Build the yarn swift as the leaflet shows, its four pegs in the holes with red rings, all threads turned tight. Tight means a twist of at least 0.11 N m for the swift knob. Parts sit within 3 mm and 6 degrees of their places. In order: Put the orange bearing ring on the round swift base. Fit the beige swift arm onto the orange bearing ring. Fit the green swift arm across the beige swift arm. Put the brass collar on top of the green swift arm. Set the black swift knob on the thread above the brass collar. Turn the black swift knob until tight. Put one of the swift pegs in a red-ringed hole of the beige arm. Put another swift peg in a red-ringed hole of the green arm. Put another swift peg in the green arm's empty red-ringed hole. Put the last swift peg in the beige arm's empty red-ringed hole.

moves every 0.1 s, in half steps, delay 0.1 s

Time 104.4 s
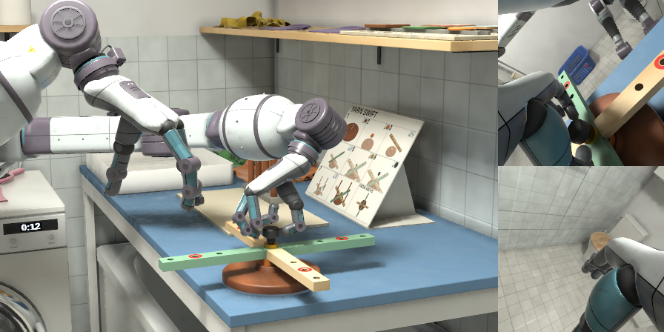C511 R464567540500600500587500450119t521486652i530630654m506630655e347572523 L510617651506597476597500525027t525475634i525409635m509446587e450575735

L500500500500466500500m500499504
L502500504500444500500e504508588
L502500504498428499500
L501498503497416501500m500500501
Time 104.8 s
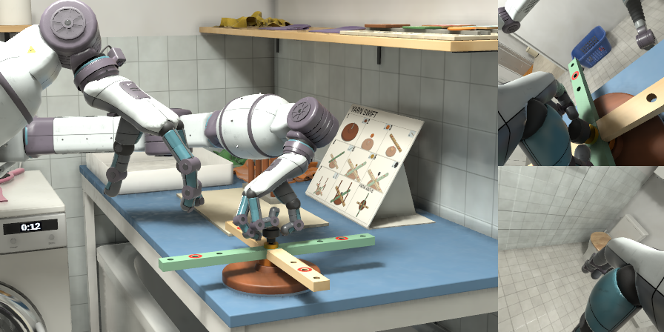C511 R464567540500600500587500450119t521486652i530630654m506630655e347572523 L511617651513597481585499552026t524474633i525409635m509446592e451576745

L499498502496408500500e489498620
L500496500496408500500e483470607
L499496502494414499500e482450590
L499496502494422499500
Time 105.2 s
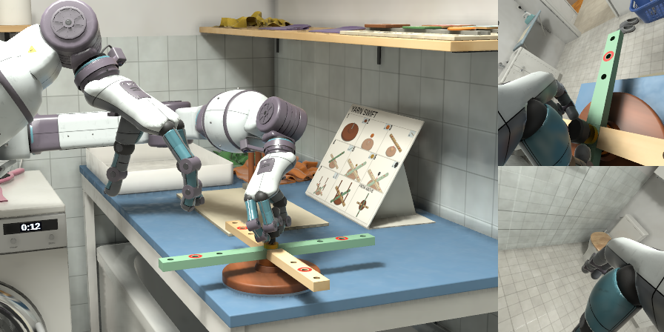C511 R464567540500600500587500450119t521486652i530630654m506630655e347572523 L512617652522597493536498593026t524474633i525409635m509446593e449574767

L498502503496428500500e483440546
L500496500497432498500
L500498500497434498500
L497500501497434498500
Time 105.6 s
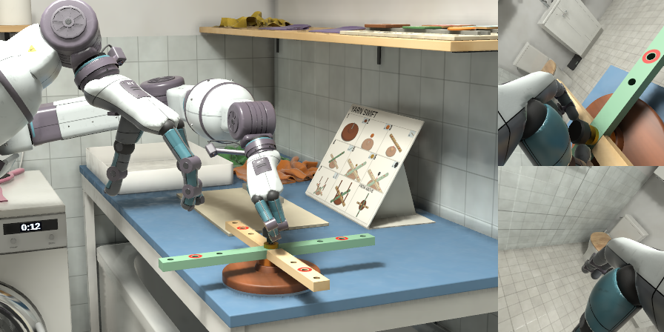C511 R464567540500600500587500450119t521486652i530630654m506630655e347572523 L512617653523597505484499599026t524474633i525409635m509446593e446560776

L499498502498434499500e494460491
L499498502499434497500e506504483
L500502500501424498500e516550470
L502500501498410499500e518538452
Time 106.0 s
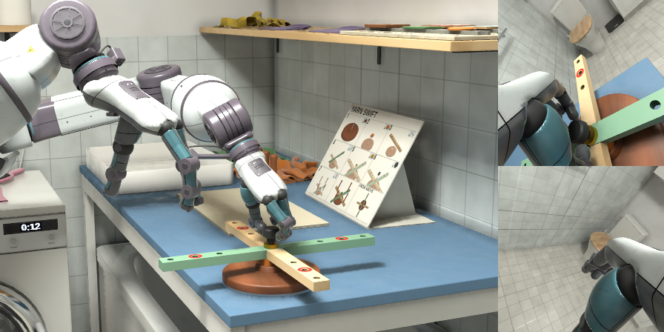C511 R463567540500600500587500450119t521486652i530630654m506630655e347572523 L511617654519597515440500580026t524474633i525409635m509446593e445554775

L500500500499402497500
L498494499502398497500
L497496498504396498500e509482390
Re497496501 L498498499503396499500e504472384
